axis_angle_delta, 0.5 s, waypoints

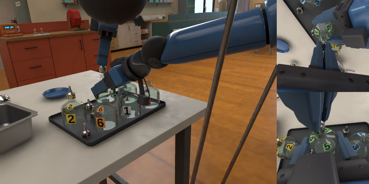R 500 168 83, 71 48 -52, 56 -83 0, 64. L 502 168 164, 3 26 -97, -99 13 1, 8. Base. Camera -109 254 282, 90 -28 -34, -32 -95 -5

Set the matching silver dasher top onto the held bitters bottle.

right position: 0.0 0.0 0.0; rotation: 0.14 -0.37 0.92 0.1; gripper: 5.4
left position: -0.1 0.0 -0.6; gripper: 0.0
base: 0.0 0.0 0.0
